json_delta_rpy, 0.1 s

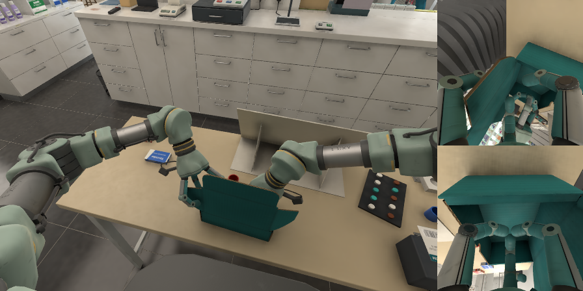R 452 -3 58, -5 29 -96, -82 54 20, 6, tips 0 -11 132, 9 6 133, -9 6 132. L 407 131 120, -42 -45 -78, 63 47 -61, 45, tips 0 30 132, 27 -15 132, -26 -15 133. Base. Camera 105 21 668, 68 16 -72, 23 -97 0

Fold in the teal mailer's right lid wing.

{"right": {"position": {"x": -0.3, "y": -0.3, "z": -13.8}}, "left": {"position": {"x": -0.2, "y": 9.8, "z": -0.2}, "rotation": {"roll": 2.3, "pitch": 1.0, "yaw": 1.0}}}
